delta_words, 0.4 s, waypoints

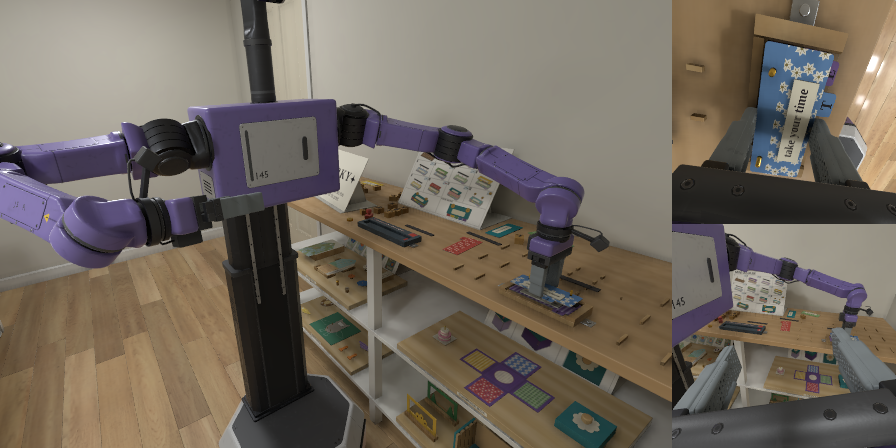R -169 178 588, 71 7 70, 69 -23 -69, 94. L 462 457 756, 0 100 1, -83 0 -55, 55. Base. Camera 505, -2 35 94, 100 5 0

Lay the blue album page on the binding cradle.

R right 0 L down 12 tipaway 0 close 10 B500500500
